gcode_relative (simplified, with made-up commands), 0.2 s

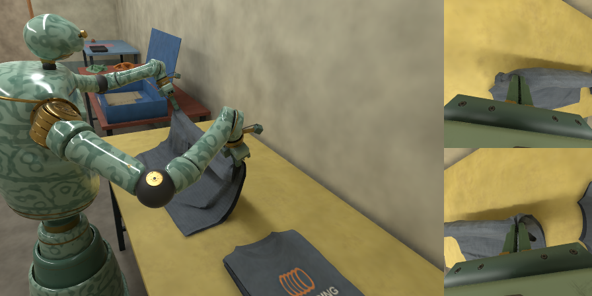R 578 -302 221, 36 32 -88, 12 -95 -30, 5. L 575 306 218, 35 -33 -88, -12 -94 31, 2. Base. Camera 107 -1069 726, 42 79 -45, 89 -45 4

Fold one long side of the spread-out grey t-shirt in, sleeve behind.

T1 G91 G1 X10.2 Y-0.2 Z-12.4 A0.0 B-1.2 C-0.2 S6.6
T2 G91 G1 X10.3 Y-0.4 Z-13.0 A0.3 B-1.0 C0.1 S0.0
